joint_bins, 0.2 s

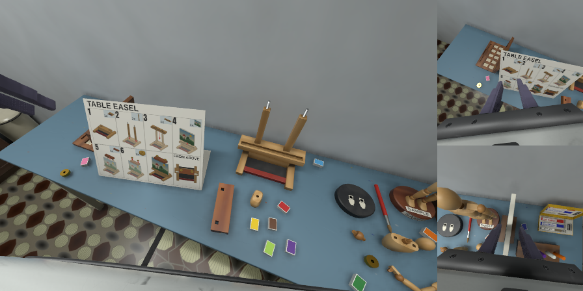R joints 75 97 -80 64 100 -67 -19, 363 -753 215, 33 -9 -94, -26 -97 0, 50. L joints 23 65 20 119 73 -114 36, 421 451 361, 48 0 -88, 26 -96 14, 40. Torso joints 383. Base. Camera 146 7 606, 63 6 -78, 9 -100 0

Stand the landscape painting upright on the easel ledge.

127 128 126 129 129 130 128 99 128 128 128 128 128 128 128 80 128 128 128 128
